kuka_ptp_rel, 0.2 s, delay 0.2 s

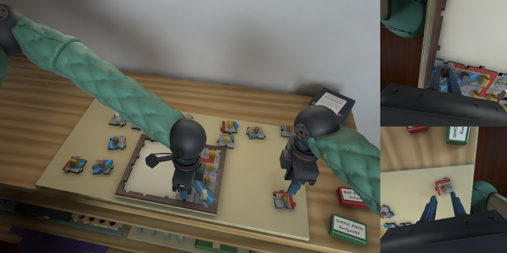R joints 124 81 -116 126 -82 92 -58, 573 -456 96, 0 0 -100, -98 -21 0, 34. L joints 109 8 -104 116 -78 72 18, 513 -194 39, 0 0 -100, 100 7 0, 16. Torso joints 502. Camera 77 -316 733, 69 18 -70, 27 -96 2

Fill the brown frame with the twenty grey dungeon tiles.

L: PTP_REL {A1 0.09, A2 0.04, A3 0.13, A4 -0.04, A5 0.19, A6 0.14, A7 -0.09}
L: GRIP(30.5)
